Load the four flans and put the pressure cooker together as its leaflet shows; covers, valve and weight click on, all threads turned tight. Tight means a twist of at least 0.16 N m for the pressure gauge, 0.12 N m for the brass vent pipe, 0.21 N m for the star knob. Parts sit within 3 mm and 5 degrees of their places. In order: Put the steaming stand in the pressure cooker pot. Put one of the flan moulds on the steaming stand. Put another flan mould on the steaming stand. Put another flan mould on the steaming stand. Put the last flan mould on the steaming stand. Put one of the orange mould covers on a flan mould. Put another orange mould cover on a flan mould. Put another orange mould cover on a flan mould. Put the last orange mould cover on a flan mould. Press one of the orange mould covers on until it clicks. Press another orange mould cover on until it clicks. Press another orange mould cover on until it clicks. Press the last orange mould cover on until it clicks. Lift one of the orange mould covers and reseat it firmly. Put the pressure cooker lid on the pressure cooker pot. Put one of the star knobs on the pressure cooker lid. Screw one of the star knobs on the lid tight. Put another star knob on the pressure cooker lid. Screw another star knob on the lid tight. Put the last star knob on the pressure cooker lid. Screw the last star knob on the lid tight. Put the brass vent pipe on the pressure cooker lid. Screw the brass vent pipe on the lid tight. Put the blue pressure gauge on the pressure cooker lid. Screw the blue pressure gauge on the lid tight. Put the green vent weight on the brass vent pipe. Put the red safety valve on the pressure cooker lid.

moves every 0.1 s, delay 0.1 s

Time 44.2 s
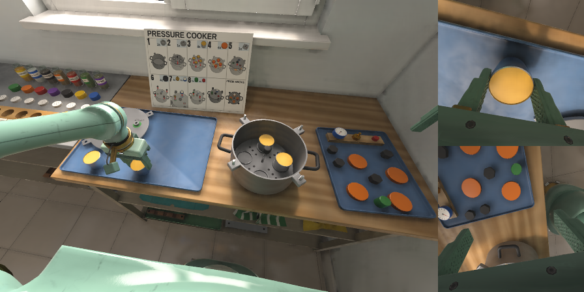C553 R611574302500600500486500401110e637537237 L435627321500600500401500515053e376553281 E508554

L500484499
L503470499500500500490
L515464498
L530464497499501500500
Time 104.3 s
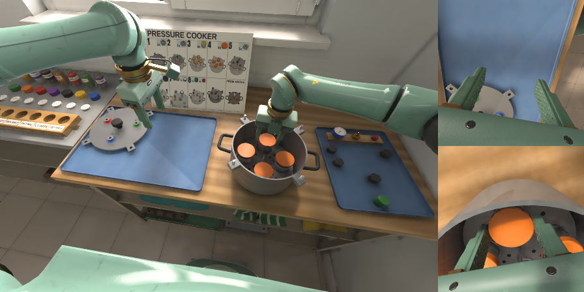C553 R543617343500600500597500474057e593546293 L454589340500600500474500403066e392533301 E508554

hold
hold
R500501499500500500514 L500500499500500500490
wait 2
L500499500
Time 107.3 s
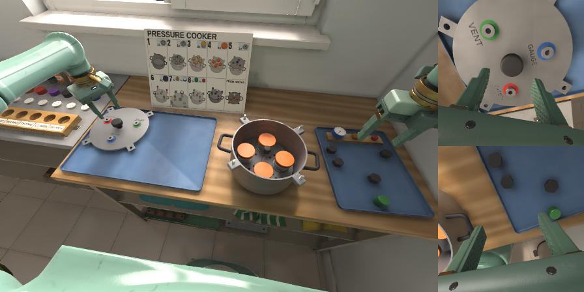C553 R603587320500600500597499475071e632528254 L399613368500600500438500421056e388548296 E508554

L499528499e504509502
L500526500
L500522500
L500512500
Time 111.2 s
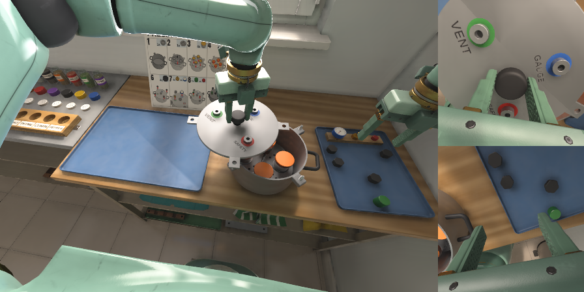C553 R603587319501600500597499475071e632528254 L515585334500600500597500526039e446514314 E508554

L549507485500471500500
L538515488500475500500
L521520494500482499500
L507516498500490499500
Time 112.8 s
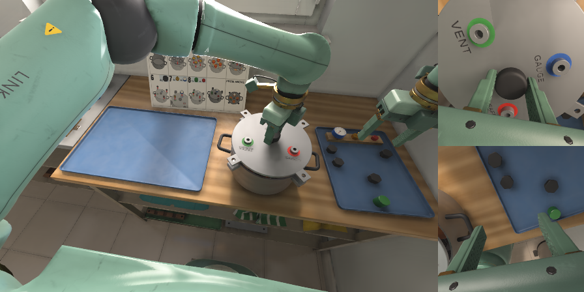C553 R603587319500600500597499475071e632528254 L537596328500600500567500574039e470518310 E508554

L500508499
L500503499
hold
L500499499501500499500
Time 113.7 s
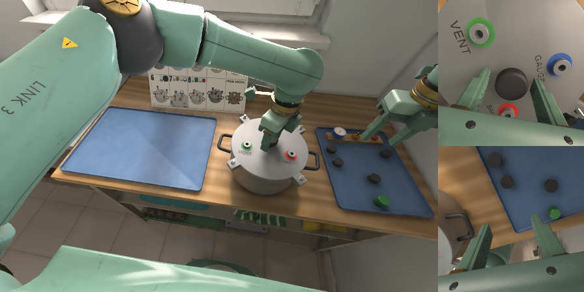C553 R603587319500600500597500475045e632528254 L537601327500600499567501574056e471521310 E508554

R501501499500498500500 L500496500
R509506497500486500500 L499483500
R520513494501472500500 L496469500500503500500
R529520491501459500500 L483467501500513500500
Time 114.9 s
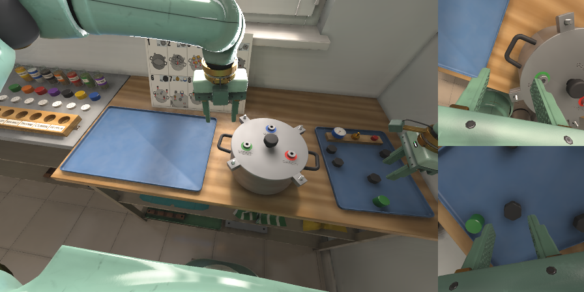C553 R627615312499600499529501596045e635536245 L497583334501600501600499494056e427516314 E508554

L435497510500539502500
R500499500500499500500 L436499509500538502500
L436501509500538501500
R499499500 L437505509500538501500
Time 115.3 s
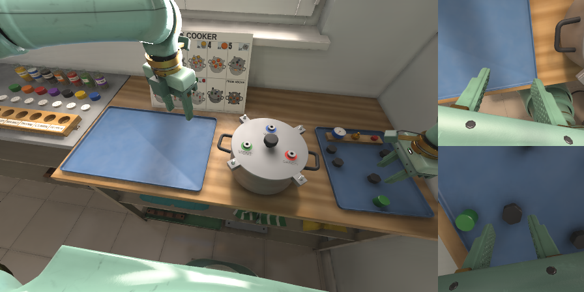C553 R628618312500600500514500599045e635537246 L470582338501600500580499440056e403523307 E508554

R499499499 L442509509501536502500
L459515506501529502500
L476519503500520501500
L490513501500510501500
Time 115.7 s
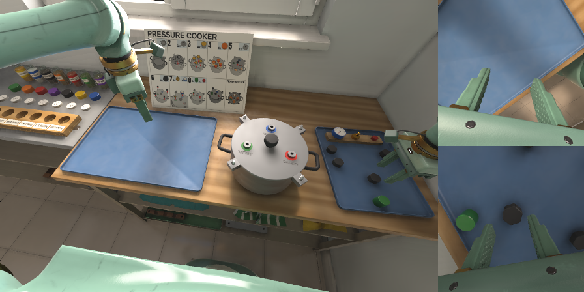C553 R628618312500600500515500599045e635537246 L447586341501600500540500408056e388531298 E508554

L496505500500504501500
hold
hold
R500512501
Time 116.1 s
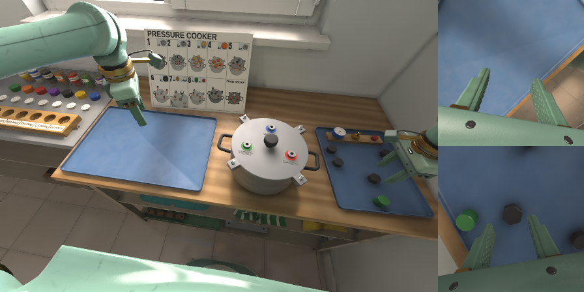C553 R628618312500600500515500599045e635537246 L444589341500600500531500405056e387533296 E508554

R500525501
R499527501
R500522500
R500512499
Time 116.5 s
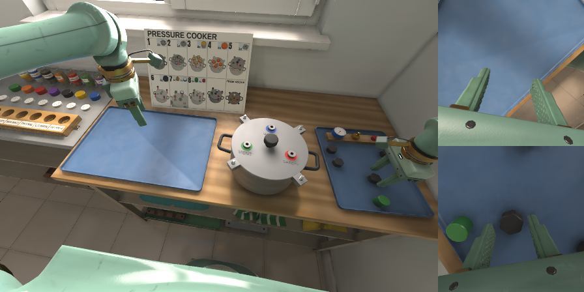C553 R628627313500600499515501599045e634539248 L444589341500600500531500405056e387533296 E508554

R500503499
hold
hold
R500500500500500500460
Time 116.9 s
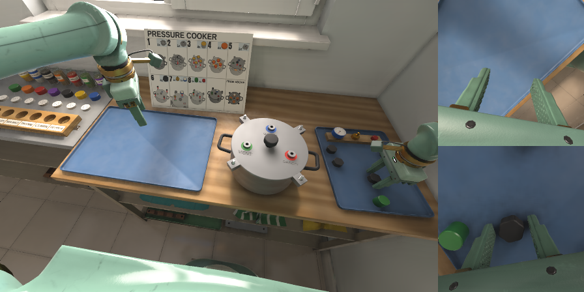C553 R628630313500600499515501599045e634541249 L444589341500600500531500405056e387533296 E508554

R500500500500500500460
R500499499500500500463
hold
R500497500
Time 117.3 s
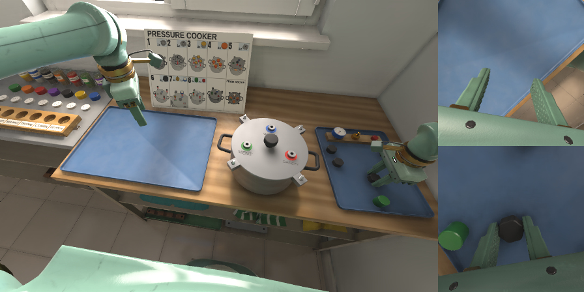C553 R628630312500600499515501599032e634541249 L444589341500600500531500405056e387533296 E508554

R500483500
R498466501500499500500
R489455504500492500500 L500499499
R477452509500484500500
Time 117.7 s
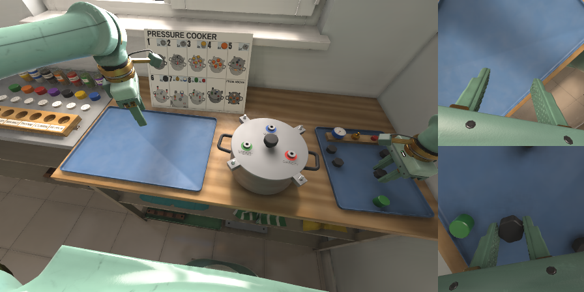C553 R627620313500600500513500599032e634538247 L444589341500600500531500405056e387533297 E508554

R463458516500479500500e495480514
R452466521499477500500
R446473524499476500500
R444478524500476500500
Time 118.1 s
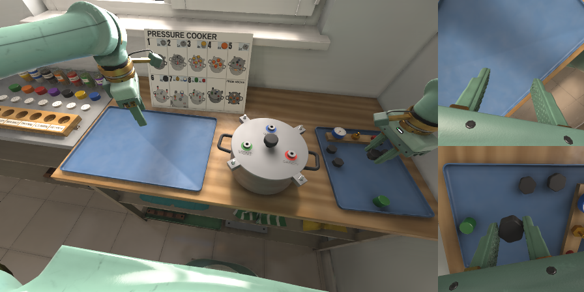C553 R610603321500600500482500598032e632530252 L444589341500600500531500405056e387533297 E508554

R443481524500477500500
R443483524500477501500
R442484525500476501500
R444485525501477501500
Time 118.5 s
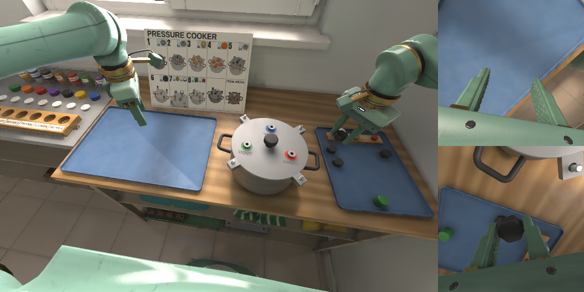C553 R585595331500600499448501586032e623526269 L444589341500600500531500405056e387533297 E508554

R444485524501477501500
R443484524501477501500
R444484525501478500500
R443485525501477500500
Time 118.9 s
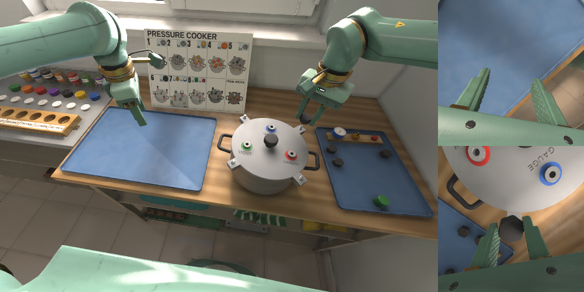C553 R561589342500600499422501563032e607522285 L444589341500600500531500405056e387533297 E508554

R443487525501477501500
R443491525501477501500
R444500525501477500500
R448509523501478500500
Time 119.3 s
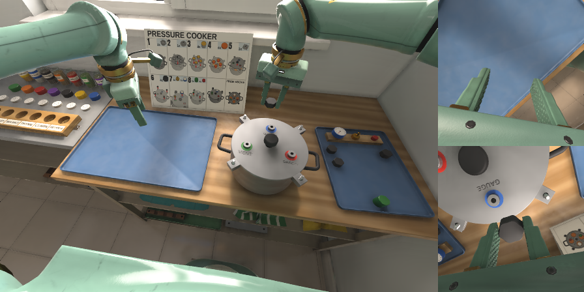C553 R536584354500600499405500532032e584520296 L444589341500600500531500405056e387533297 E508554

R465518515501484500500
R484522507501490500500
R497515503501495501500
R501506501
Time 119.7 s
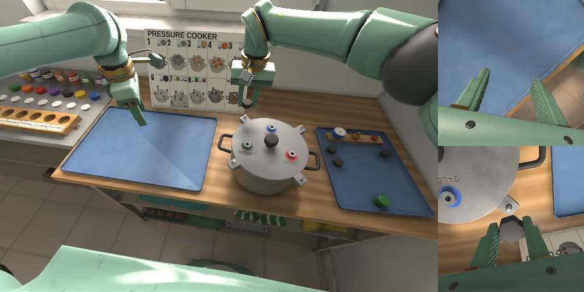C553 R523592359501600499401501511032e564526301 L444589341500600500531500405056e387533296 E508554

hold
hold
R500506494
R500511489
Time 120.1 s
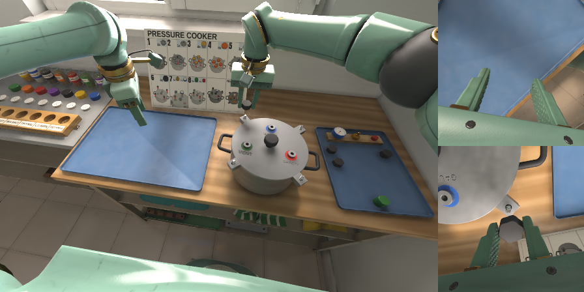C553 R523592359500600500401500511032e564527301 L444589341500600500531500405056e387533296 E508554

R501511491
R500507496
R500505499
R500505500
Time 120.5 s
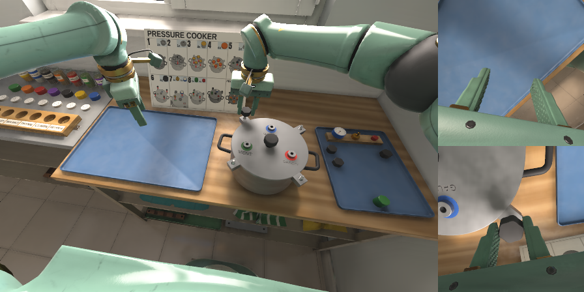C553 R523597356500600500401500511032e567529301 L444589341500600500531500405056e387533296 E508554

hold
hold
hold
R500503499
R500506499500504500500
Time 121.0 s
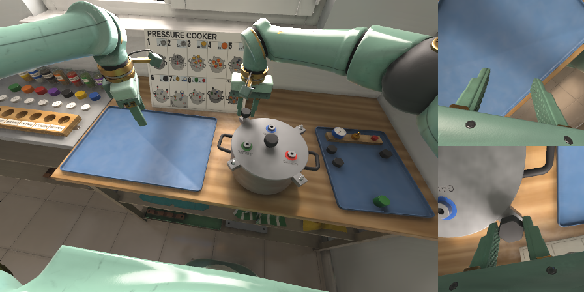C553 R523598356500600499401500511032e567530301 L444589341500600500531500405056e387533296 E508554

R500505499500525500500
R501502500500547499500
R501502500499557499500
R501502500499559500500
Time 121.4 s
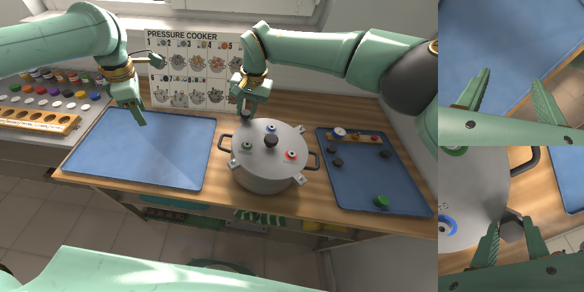C553 R523599356500600500411500545032e567531301 L444589341500600500531500405056e387533297 E508554

R501502499499560499500
R501501499498560499500
R501501499498560499500
R501501499498559499500
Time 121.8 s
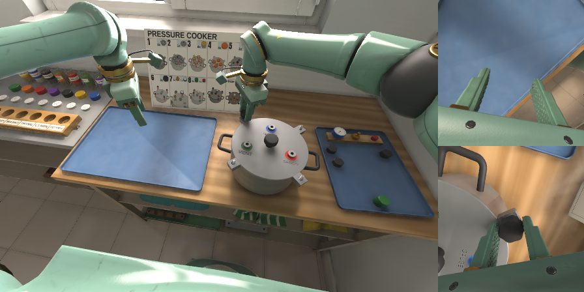C553 R523599356500600501479499598032e568532301 L444589341500600500531500405056e387533297 E508554

R501501499498560499500
R501501499498560500500
R501501498498560500500
R501501498498559500500e502508500
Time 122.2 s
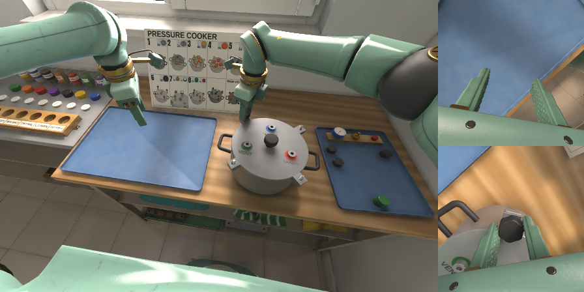C553 R523600357500600501563499578032e568533301 L444589341500600500531500405056e387533297 E508554

R501501498498559500500
R501500498497561500500
R500500498498560501500
R500500498498559501500
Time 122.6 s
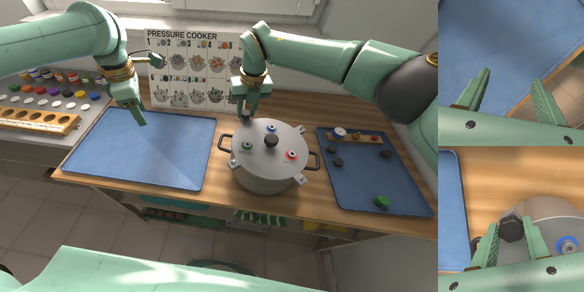C553 R523599356501600501600499500032e569535301 L444589341500600500531500405056e387533296 E508554

R500500498498560501500
R500500499499560500500
R500500499499559500500
R500500499499560500500
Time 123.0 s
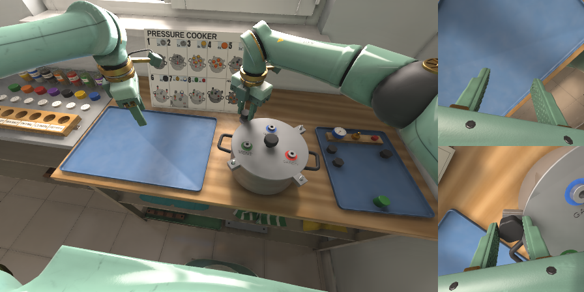C553 R523600356500600500563500422032e569537301 L444589341500600500531500405056e387533296 E508554

R500500499498560500500
R500500499498560500500
R500500499498560500500e498510500
R500499500498559500500
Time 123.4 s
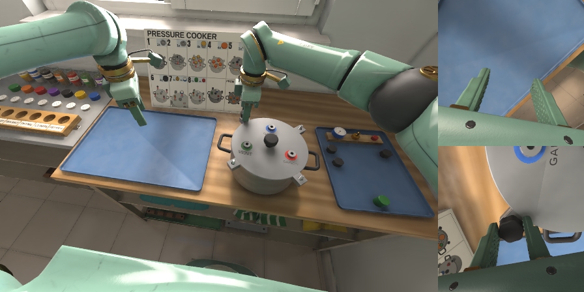C553 R523600356500600501479501402032e569540301 L444589341500600500531500405056e387533297 E508554

R500499500498560500500
R500499500498555501500
R500499500499534501500
R501499500499513501500
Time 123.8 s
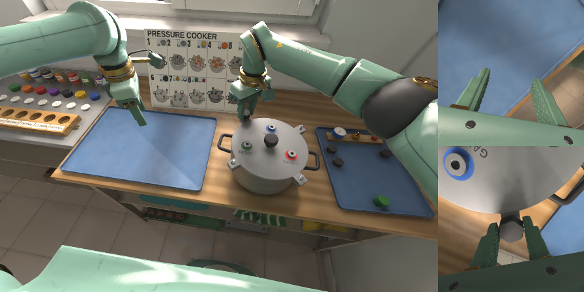C553 R523600356501600501412501452032e569544301 L444589341500600500531500405056e387533297 E508554

hold
hold
R500499500499493501513
R500499500499484501500
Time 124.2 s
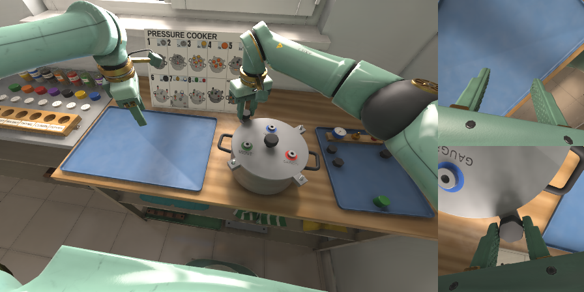C553 R523600356501600501407501463032e569544300 L444589341500600500531500405056e387533297 E508554

R500499500500466501500
R500499499501450501500
R500499499501443501500
R500500499500441500500
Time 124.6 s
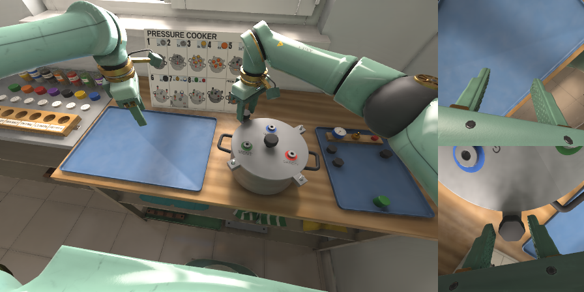C553 R523600356500600500434500425045e569542301 L444589341500600500531500405056e387533296 E508554

R500500500501441500500
R500499500501441501500
R500499499501441501500
R500499499501440500500
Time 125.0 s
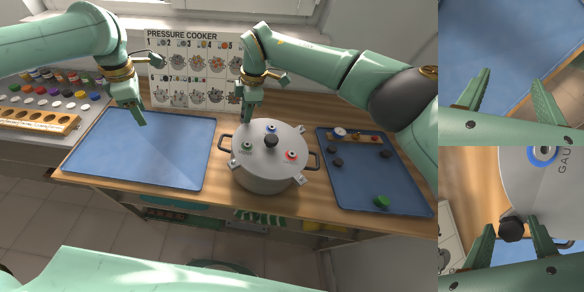C553 R523600356500600500516500401045e569539301 L444589341500600500531500405056e387533296 E508554

R500499499501440500500
R500499499501442500500
R500499499501442501500
R500499500501441501500
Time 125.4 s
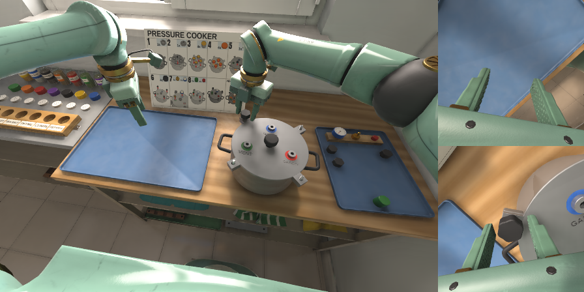C553 R523600356500600500587499451045e569536301 L444589341500600500531500405056e387533296 E508554

R500499500501441501500
R500499500501441500500
R500500499501441500500
R500500499501441501500
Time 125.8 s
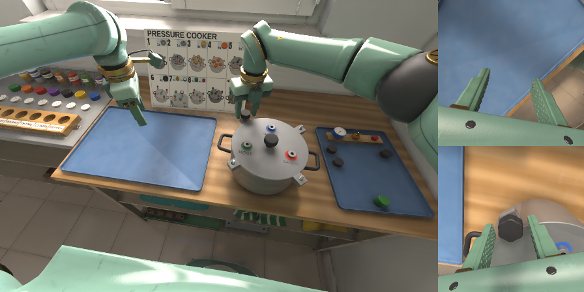C553 R523599356500600500593500536045e568534301 L444589341500600500531500405056e387533296 E508554

R500499500501442501500
R500499500501441501500
R500499499501441500500
R500499499501445500500
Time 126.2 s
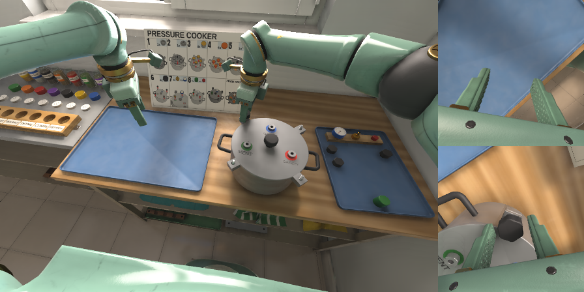C553 R523600356500600500531500595045e568532301 L444589341500600500531500405056e387533296 E508554

R500499499500465500500
hold
hold
hold
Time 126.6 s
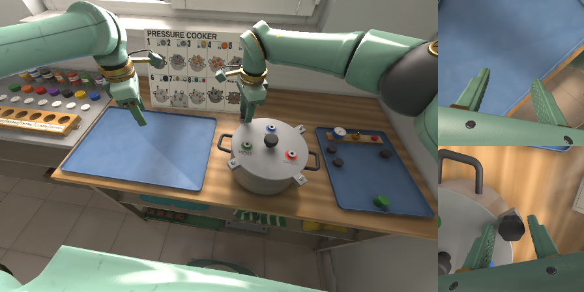C553 R523599356500600500478500598045e567531301 L444589341500600500531500405056e387533296 E508554

R500500500500506500460
R500500500500516500460
R500500499500533500468e503506500
R500500499499550500500
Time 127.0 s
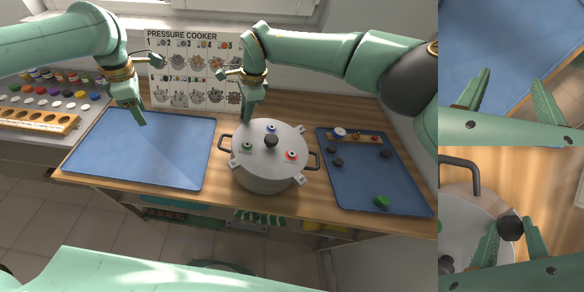C553 R523599356500600500489500599032e567531301 L444589341500600500531500405056e387533296 E508554

R500500499499558500500
R500500499499559499500
R500500499499559499500
R500500499499559500500
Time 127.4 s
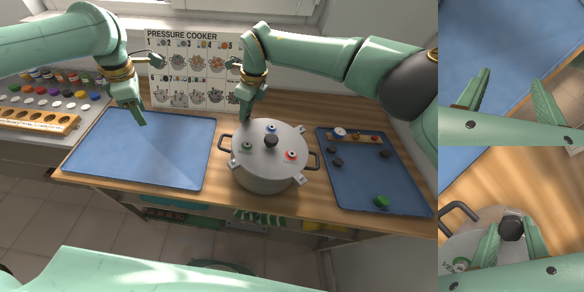C553 R523600356500600500564500577032e568534301 L444589341500600500531500405056e387533296 E508554

R500500499499559500500
R500500499498559500500
R500500499498558500500
R500500499499559500500
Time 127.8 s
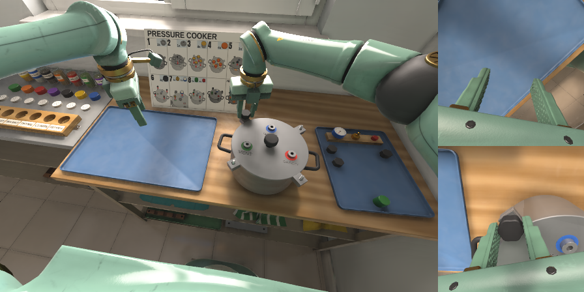C553 R523600356500600500600500499032e569535301 L444589341500600500531500405056e387533296 E508554

R501500499499559500500
R501500499499559500500
R501500499498559500500
R501500499498559500500e499509500
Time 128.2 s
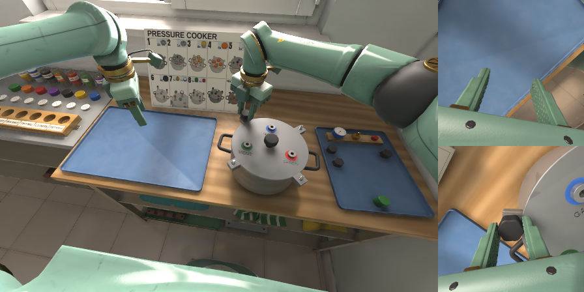C553 R523600356500600501563501422032e569537301 L444589341500600500531500405056e387533296 E508554

R501500499498560499500
R501500499498560499500
R501500499497559500500
R501500499497558500500
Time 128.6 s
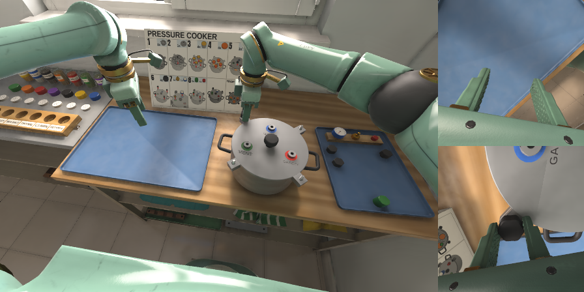C553 R523600356500600502479502402032e570541301 L444589341500600500531500405056e387533297 E508554

R501500499497560501500
R501500499498555501500
R501500499498535501500
R501499499499513501500
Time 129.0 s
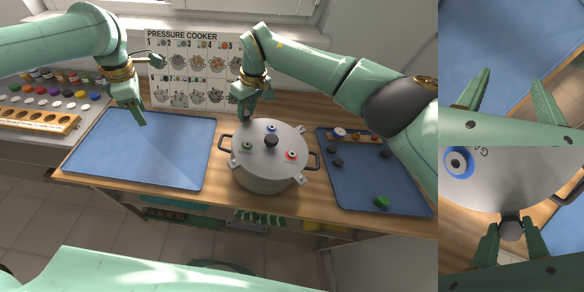C553 R523600356501600501413501451032e569543300 L444589341500600500531500405056e387533296 E508554

hold
hold
R501499499499493501513
R501499499499484501500
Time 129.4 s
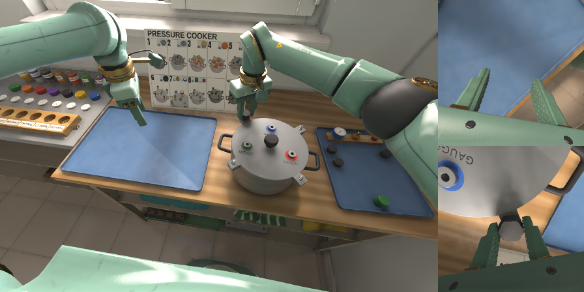C553 R523600356501600500408501462032e569544300 L444589341500600500531500405056e387533296 E508554

R500499499500466501500
R500500500501450501500
R499500499501443501500
R499499499501441501500
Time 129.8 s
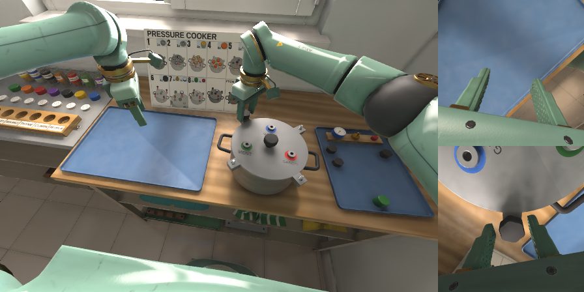C553 R523600356501600500435500424045e569542301 L444589341500600500531500405056e387533296 E508554

R500499499501441501500
R500499499500442500500
R500499500501442500500
R500499500501441501500
